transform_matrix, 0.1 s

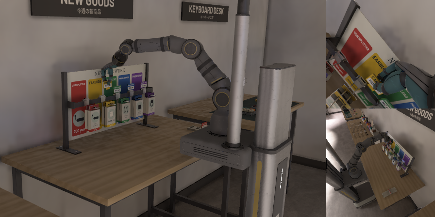R 641 147 310, 6 -3 -100, 100 7 6, 0, tips 13 33 104, 18 47 105, 4 45 106. Base. Camera -687 1516 622, 57 -79 -22, -81 -59 3
matrix: -0.068 0.996 0.062 0.641 0.997 0.070 -0.028 0.147 -0.032 0.060 -0.998 0.310; gripper: 0.000; thumb: 0.013 0.033 0.104; index: 0.018 0.047 0.105; middle: 0.004 0.045 0.106
base: 0.000 0.000 0.000

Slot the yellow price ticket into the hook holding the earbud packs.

matrix: -0.069 0.995 0.071 0.655 0.997 0.071 -0.025 0.167 -0.030 0.069 -0.997 0.295; gripper: 0.001; thumb: 0.013 0.038 0.103; index: 0.018 0.044 0.104; middle: 0.004 0.043 0.104
